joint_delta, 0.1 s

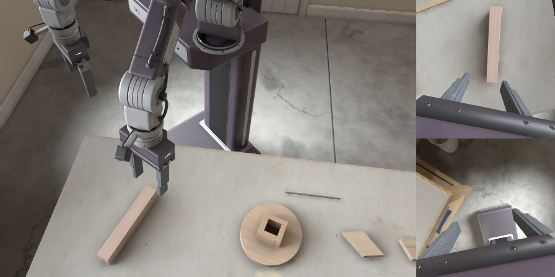R joints -32 39 82 0 59 32, 432 50 106, 0 0 -100, 0 -100 0, 110. L joints 34 39 82 2 53 -20, 455 443 109, 10 4 -99, 25 -97 -1, 64. Torso joints 684. Camera 627 891 861, -37 -49 -79, -80 60 0

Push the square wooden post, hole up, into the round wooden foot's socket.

L480565429502469584500
